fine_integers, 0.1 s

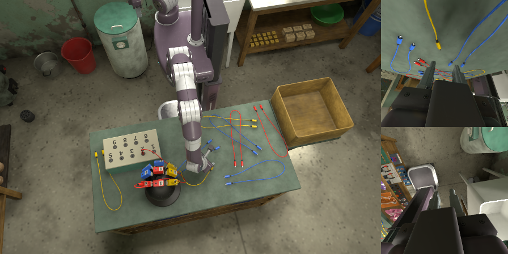R 208 -367 249, 0 0 -100, 0 -100 0, 26. L -8 576 100, -41 -26 -88, 49 -87 3, 44. Base. Camera 175 954 1446, -9 -40 -91, -98 21 1
20785,-36694,24950,-31392,78,6,2605,-850,57575,10009,28135,7254,-7080,4411,0,0,0

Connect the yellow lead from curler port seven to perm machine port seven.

20778,-36708,24940,-31395,79,15,2605,-1989,59636,5949,28067,7594,-7518,4411,4,-2,-4
